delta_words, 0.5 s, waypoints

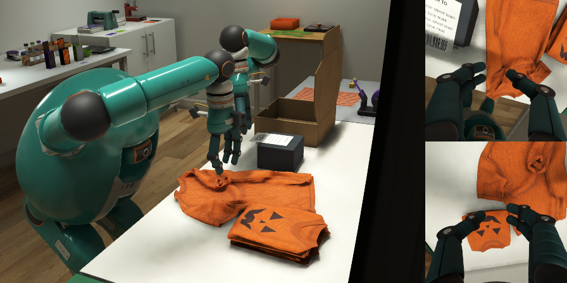R 13 479 1044, 4 100 7, 48 -8 87, 34, tips 0 -26 146, 12 25 147, -12 25 147. L 70 468 1255, 10 99 -14, -9 -13 -99, 34, tips 0 26 146, 12 -25 147, -12 -25 147. Base. Camera 1408, -1 38 93, 100 3 0

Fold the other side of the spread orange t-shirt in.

R right 1 down 1 tipaway 0 open 1t500500500i500500500m500500500 L right 1 near 1 ccw 1 open 1t500501500i500500500m500500500 B506438500
